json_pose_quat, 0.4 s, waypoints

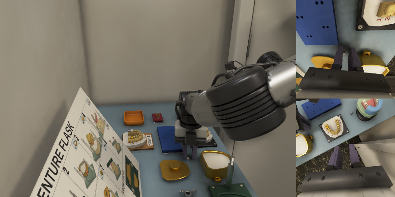R 379 -6 140, 57 0 -82, 21 -97 14, 22. L 475 174 21, -1 1 -100, -95 -32 1, 17. Base. Camera 292 839 501, 41 -82 -39, -90 -44 -1
{"right": {"position": [0.379, -0.006, 0.140], "rotation": [0.037, 0.946, 0.123, 0.299], "gripper": 0.022}, "left": {"position": [0.475, 0.174, 0.021], "rotation": [0.001, -0.813, 0.582, 0.008], "gripper": 0.017}, "base": [0.000, 0.000, 0.000]}

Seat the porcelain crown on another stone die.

{"left": {"position": [0.475, 0.174, 0.011], "rotation": [0.002, -0.815, 0.580, 0.008]}}
